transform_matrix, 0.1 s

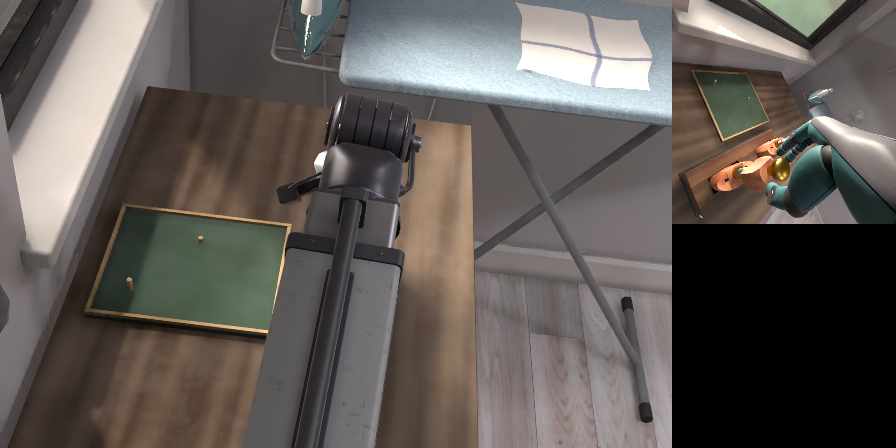R 650 25 275, 0 -23 -97, 89 44 -10, 38, tips 15 21 122, 24 74 123, 6 74 123, -9 31 78, -18 32 70. Base. Camera -167 -30 1053, 72 6 -69, 17 -98 9
matrix: -0.451 0.893 0.005 0.650 0.868 0.439 -0.232 0.025 -0.209 -0.100 -0.973 0.275; gripper: 0.038; thumb: 0.015 0.021 0.122; index: 0.024 0.074 0.123; middle: 0.006 0.074 0.123; ring: -0.009 0.031 0.078; little: -0.018 0.032 0.070
base: 0.000 0.000 0.000

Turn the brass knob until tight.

matrix: -0.802 0.588 0.109 0.650 0.563 0.803 -0.196 0.025 -0.203 -0.096 -0.975 0.275; gripper: 0.037; index: 0.024 0.073 0.123; middle: 0.006 0.073 0.123; ring: -0.009 0.031 0.077; little: -0.018 0.033 0.070
